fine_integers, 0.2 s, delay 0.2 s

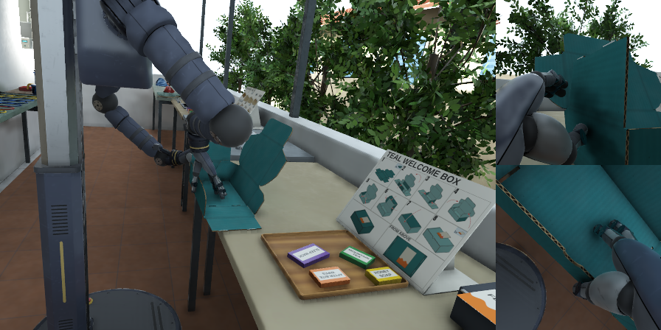R 262 -49 835, -47 -5 -88, 88 10 -47, 81, tips 13 56 121, 25 142 99, 8 163 88, -18 146 97, -40 123 85. L 359 121 861, 44 -83 -34, -68 -6 -73, 59, tips 15 -45 118, 14 -121 115, 1 -118 124, -14 -123 115, -32 -112 97. Base. Camera 35 -1048 1234, 37 89 -28, 93 -35 11
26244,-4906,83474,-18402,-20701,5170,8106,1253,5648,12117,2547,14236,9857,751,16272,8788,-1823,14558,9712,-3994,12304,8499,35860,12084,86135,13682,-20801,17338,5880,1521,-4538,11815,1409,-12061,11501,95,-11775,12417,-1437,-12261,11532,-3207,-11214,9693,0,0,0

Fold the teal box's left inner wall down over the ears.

26102,-5014,82846,-17855,-20374,5851,6607,1366,6164,11914,2725,14123,10021,1044,15554,9821,-1673,14376,9973,-3994,12334,8467,35254,11049,86130,9706,-24688,17857,6599,2108,-3811,12131,1323,-12017,11550,199,-11743,12430,-1449,-12284,11530,-3209,-11223,9687,-1,8,0
